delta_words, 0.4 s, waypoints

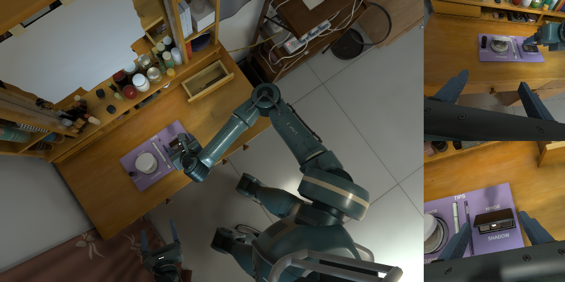R -110 1048 99, -33 82 46, 82 0 57, 82. L -170 962 -189, -28 58 76, 94 1 34, 86. Base. Camera 1097, 1 99 10, 100 -1 0

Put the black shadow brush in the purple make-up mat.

R right 29 up 52 away 38 ccw 17 tipright 2 L right 0 B500500500
